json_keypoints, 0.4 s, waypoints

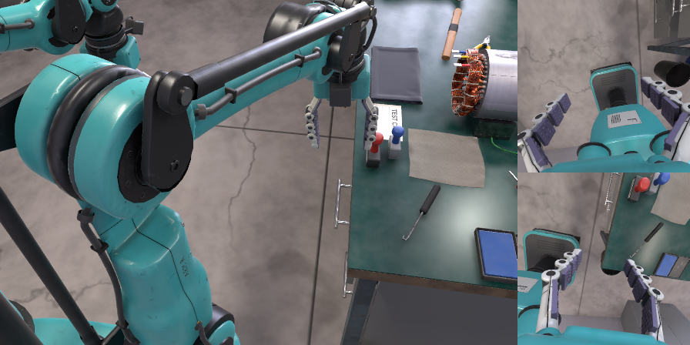R 421 -358 486, 5 -9 -99, 1 -100 9, 76. L 441 38 471, 0 0 -100, 0 -100 0, 116. Camera -210 -332 1086, 66 13 -74, 16 -99 -2
{"right": {"points": [415.1, -347.1, 604.9, 420.7, -310.6, 481.1, 421.3, -405.9, 490.0]}, "left": {"points": [441.4, 38.6, 590.7, 441.3, -30.0, 471.0, 441.5, 106.0, 470.3]}}

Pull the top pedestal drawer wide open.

{"right": {"points": [494.6, -281.4, 509.7, 512.2, -272.3, 386.0, 512.7, -342.4, 401.7]}, "left": {"points": [405.1, 136.3, 590.1, 404.9, 68.4, 470.0, 405.0, 204.4, 470.2]}}
